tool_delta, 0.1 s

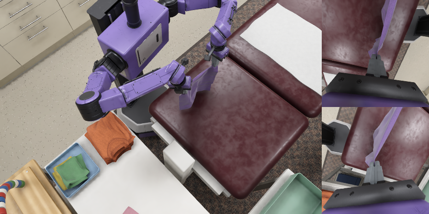R 75 1008 520, 26 96 11, 95 -23 -21, 3. L 231 1007 666, 7 99 -8, -68 10 73, 2. Base. Camera 2024, -3 92 40, 100 4 0

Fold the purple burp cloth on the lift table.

R478518527495497497503 L499472529506500500498 B500500500
